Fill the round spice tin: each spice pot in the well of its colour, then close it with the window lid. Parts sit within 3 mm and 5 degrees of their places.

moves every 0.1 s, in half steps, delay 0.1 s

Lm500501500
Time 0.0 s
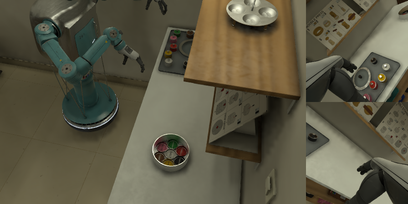C552 R464773528500600500590500457096t515488623i521606624m504606625e391747491 L495753631500600500410500543096t515512623i521394624m504394625e466757690

Lt500494501i500506501m500506500
L500502500t500489501i500511501m500512500e498494510
L500504500t500489501i500512501m500512500e497492512
Lt500487500i500512500m500512500
Lt500488500i500511500m500512500
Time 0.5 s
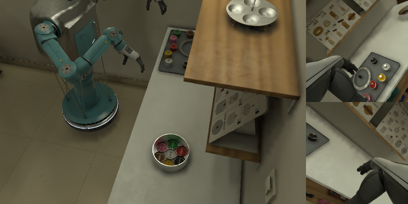C552 R464773528500600500590500457096t515488623i521606624m504606625e391747491 L495753631500600500410500543087t515504624i521403626m504402625e465756692

Lt500488500i500511500m500512500
Lt500487500i500511500m500512500
Lt500488500i500512500m500512500
Lt500490500i500512500m500512500 B503499498
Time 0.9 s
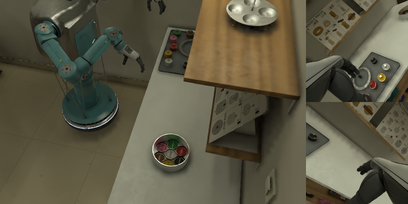C552 R464773528500600500590500457096t515488623i521606624m504606625e391747491 L495754631500600500410500543056t515489624i521418626m504418625e465756692

Lt500491500i500513500m500512500 B509497492
Lt500491500i500508500m500511500 B518495483
Lt500491500i500506500m500505500 B528492475
Lt500497500i500504500m500504500 B537489467
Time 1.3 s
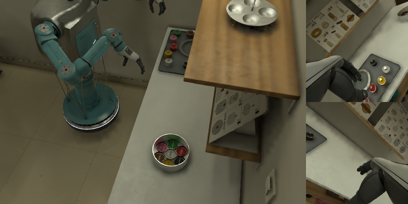C552 R465773523500600500589500455096t515488623i521606624m504606625e391747487 L498753625500600500411500545029t515477625i521433626m504433625e470756687

Lt500496500m500501500 B544486460
Lt500498499i500503499m500502499 B550484455
Lt500493498i500505498m500503499 B555482450
Lt500499500i500499500m499500500 B559480446
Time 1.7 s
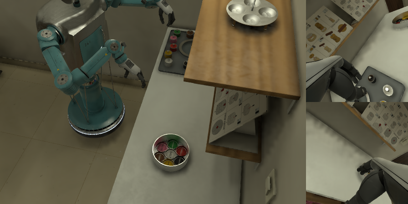C552 R467773501500600500584500446096t515488623i521606624m504606625e389747470 L511754599500600500416500554021t515472625i521436626m504436625e492756659

Li500498501m500499501 B562479443
Li500497501 B564478441
B564478440
B563478442
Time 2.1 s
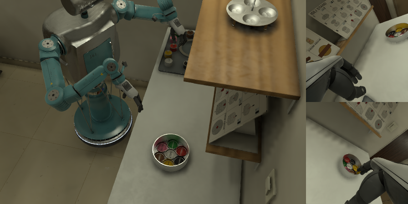C552 R466773463500600500574500433096t515488623i521606624m504606625e384747446 L525754553500600500426500567019t515470624i521437625m504436625e517756614

B561479444
B558481447
B553483451
B547485457
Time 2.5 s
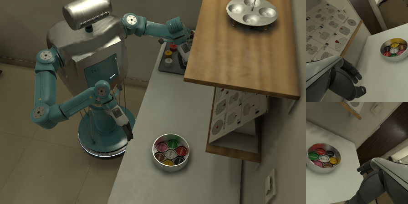C552 R457773425500600500561500421096t515488623i521606624m504606625e374747422 L532754502500600500439500579019t515470624i521436625m504436626e534756565

B540487463
B533490470
B524492478
B515495486
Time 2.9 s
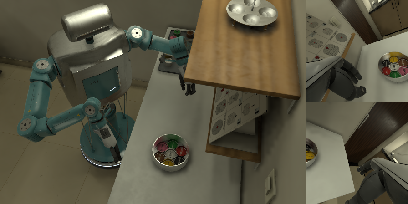C552 R447773399500600500550500414096t515488623i521606624m504606625e365747408 L531754466500600500449500586019t515470624i521436625m504436626e541756531

B506498494
hold
hold
hold
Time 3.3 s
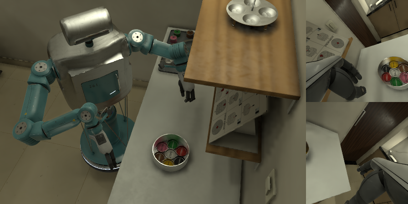C552 R443773392500600500547500412096t515488623i521606624m504606625e362747405 L529754456500600500453500588019t515470624i521436625m504436626e541756523

hold
hold
hold
hold
R500498500 L500502500
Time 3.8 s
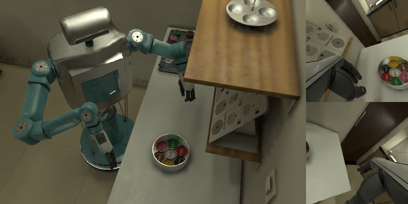C552 R444773392500600500547500412096t515488623i521606624m504606625e362747405 L529754456500600500453500588019t515470624i521436625m504436626e541756524

R500492500e503504504 Le499498506
R500486500e505504507 Le497494510
R499482502e504498509 L500500500e495490513
R499478502e504492509 Le494488515
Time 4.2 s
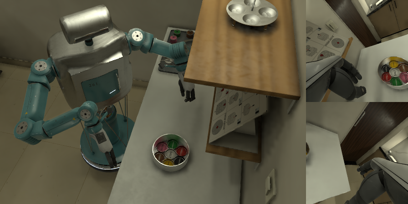C552 R444771392500600500547500412096t515488623i521606624m504606625e363747406 L529754456500600500453500588019t515470624i521436625m504436626e541756524

R500472500e503486511 Le494486520
R500470500e505482512 Le492484523
R500466500e502476513 L500502500e491482525
R500464500e502472513 Le491480525
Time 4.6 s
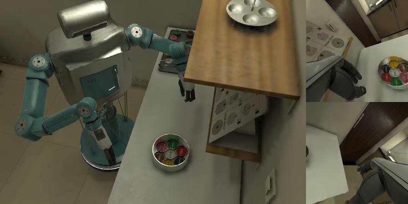C552 R443765392500600500547500412096t515488623i521606624m504606625e364745408 L529754456500600500453500588019t515470624i521436625m504436626e540753528

R500460500e504470514 Le491478525
R500458500e504470514 Le491476525
R500456500e504468514 Le489476524
R500456500e504466514 Le489474524
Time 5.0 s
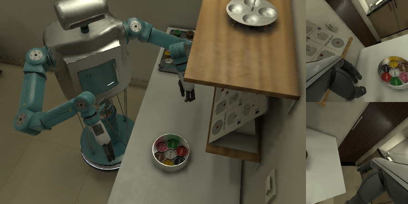C552 R443756392500600500547500412096t515488623i521606624m504606625e365738411 L529754456500600500453500588019t515470624i521436625m504436626e538748533

R500454500e504466514 Le489472524
R500456500e504466514 L500500500e490472522
R500458500e505466512 Le489474521
R500460500e505466512 Le490474519
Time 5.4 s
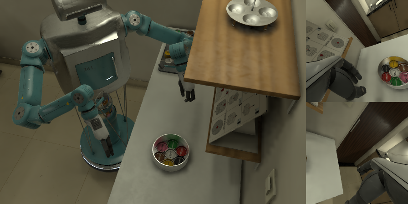C552 R443747392500600500547500412096t515488623i521606624m504606625e366731413 L529754456500600500453500588019t515470624i521436625m504436626e535742538

R501462498e505468512 L500500500e490474519
R501464498e503470511 Le491472518
R500468500e502472513 Le489472517
R500472500e503476511 L500498500e491476513
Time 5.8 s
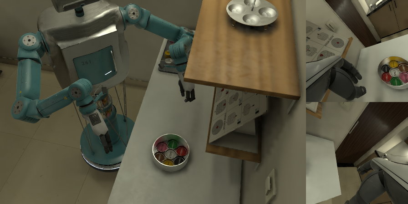C552 R443738392500600500547500412096t515488623i521606624m504606625e367724416 L529754456500600500453500588019t515470624i521436625m504436626e533737542

R500476500e504482509 Le493482510
R502484501e505490507 Le496488507
R501486498e506494506
R500490500e506500506
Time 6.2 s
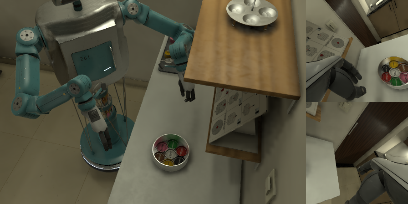C552 R444734392500600500547500412096t515488623i521606624m504606625e367720418 L529754456500600500453500588019t515470624i521436625m504436626e531732544

Re507502504
R500498500
hold
hold
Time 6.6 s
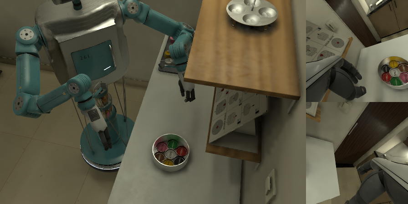C552 R444733392500600500547500412096t515488623i521606624m504606625e368720419 L529754456500600500453500588019t515470624i521436625m504436626e531732545

hold
E502500
R500500500 E516501
E542502
E576504
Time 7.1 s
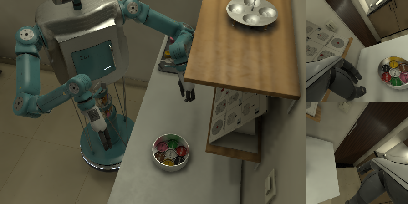C552 R444733392500600500547500412096t515488623i521606624m504606625e368720419 L529754456500600500453500588019t515470624i521436625m504436626e531732545

E607505
E631507
E644507
E645508
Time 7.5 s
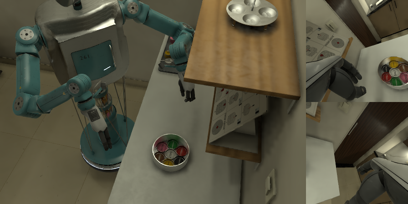C552 R444733392500600500547500412096t515488623i521606624m504606625e368720419 L529754456500600500453500588019t515470624i521436625m504436626e531732545

E633507
E610506
E578504
hold
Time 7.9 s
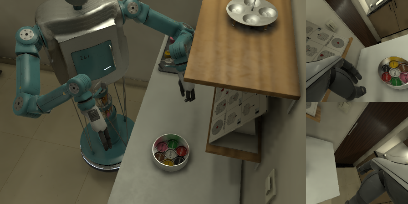C552 R444733392500600500547500412096t515488623i521606624m504606625e368720419 L529754456500600500453500588019t515470624i521436625m504436626e531732545

hold
hold
hold
hold
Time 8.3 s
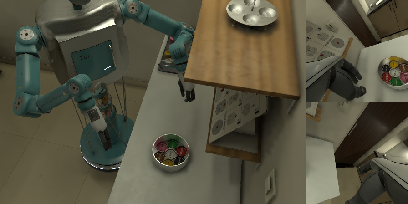C552 R444733392500600500547500412096t515488623i521606624m504606625e368720419 L529754456500600500453500588019t515470624i521436625m504436626e531732545

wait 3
L500496500
L500492498496498502500
L501486494494498501500e494510497
L501480494492498503500e490516495
